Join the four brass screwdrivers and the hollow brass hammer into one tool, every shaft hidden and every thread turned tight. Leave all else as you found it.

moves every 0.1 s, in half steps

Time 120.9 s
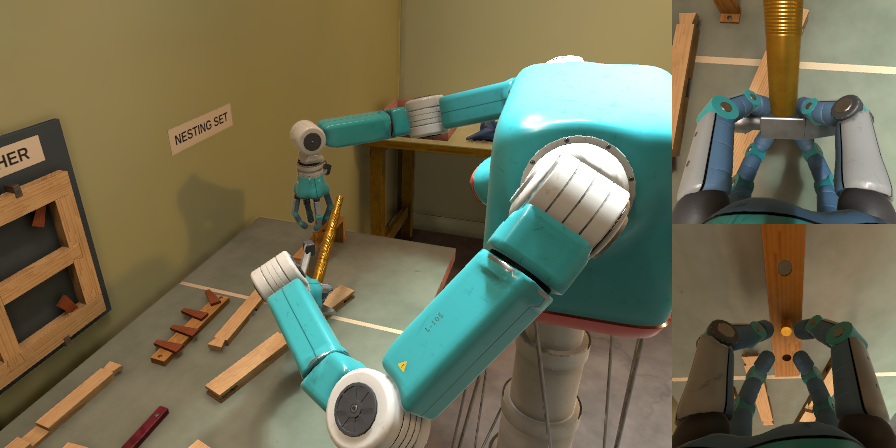C526 R483640541500600500535500406029t500479623i521500623m500521623r479500624e553583559 L484646463516573567586456527028t500521622i521500621m500479621r479500621e510615363

R502504499 Lt502472482i461508467m510530480r531510479
Lt502472482i461508467m510530480r531510479
Lt502472482i461508467m510530480r531510479
Lt502472482i461508467m510530480r531510478
R504498498 Lt502472482i461508467m510530480r531510478
R504504498 Lt502472482i461508467m510530480r531510479
R503512496 Lt502472482i461508467m510530480r531510479
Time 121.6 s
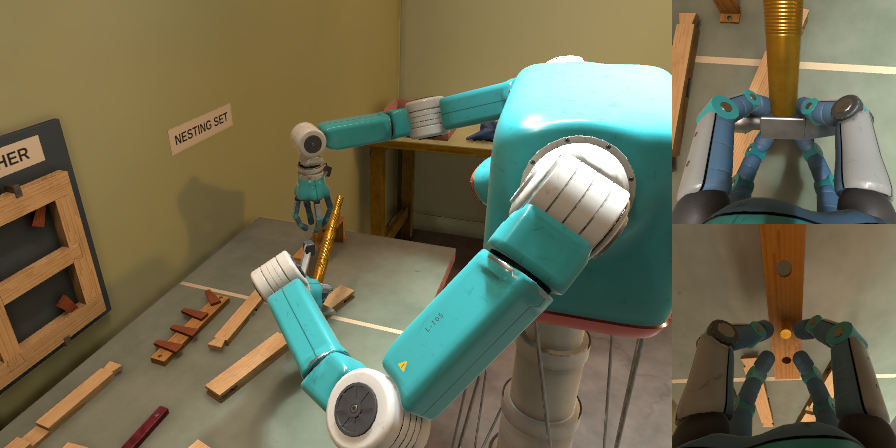C526 R483641541500600500534500406029t500479623i521500623m500521623r479500624e554584559 L484646463516573567586456527028t500521622i521500621m500479621r479500621e510615363

R505518496 Lt502472482i461508467m510530480r531510479
R505522496 Lt502472482i461508467m510530480r531510479
R504522498 Lt502472482i461508467m510530480r531510479
R502520499 Lt502472482i461508467m510530480r531510479
R502514499 Lt502472482i461508467m510530480r531510479
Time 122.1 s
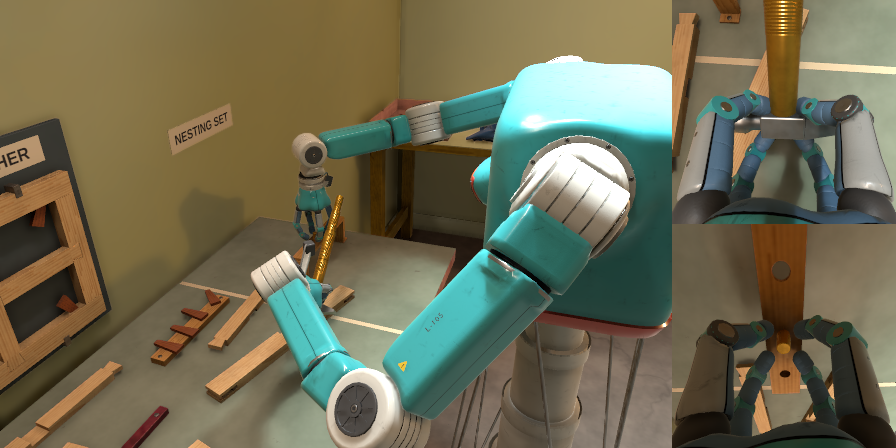C526 R483647540500600500534500406029t500479623i521500623m500521623r479500624e554586557 L484646463516573567586456527028t500521622i521500621m500479621r479500621e510615363

R502506499 Lt502472482i461508467m510530480r531510479
R502500499 Lt502472482i461508467m510530480r531510479
Lt502472482i461508467m510530480r531510479
Lt502472482i461508467m510530480r531510479
Lt502472482i461508467m510530480r531510479
Rt500504500i496500500m500495500r506500500 Lt502472482i461508467m510530480r531510479
Lt502472482i461508467m510530480r531510479
Rt500504500i495500500m500495500r506500500 Lt502472482i461508467m510530480r531510479
